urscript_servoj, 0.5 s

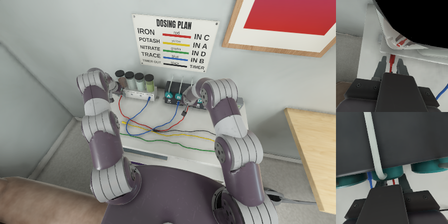R joints -23 55 5 83 -37 16 58, 595 -1 51, 42 0 -91, -2 -100 0, 32. L joints 32 67 -3 69 24 30 -50, 596 468 50, 38 0 -92, 1 -100 0, 32. Torso joints 730. Base. Camera 16 17 756, 57 12 -81, 20 -98 0
servoj([-0.4034, 0.9648, 0.0953, 1.4408, -0.6450, 0.2872, 1.0128]) # right
rq_move(168) # right
servoj([0.5548, 1.1640, -0.0525, 1.1973, 0.4108, 0.5293, -0.8686]) # left
rq_move(169) # left
set_torso([0.730])
set_base([0.000, 0.000, 0.0000])

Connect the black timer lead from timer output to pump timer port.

servoj([-0.4069, 0.8081, 0.1817, 1.5230, -0.7665, 0.3807, 1.3520]) # right
servoj([0.4799, 0.9403, 0.0013, 1.4898, 0.2517, 0.3358, -0.4381]) # left
set_base([0.000, 0.000, 0.0001])
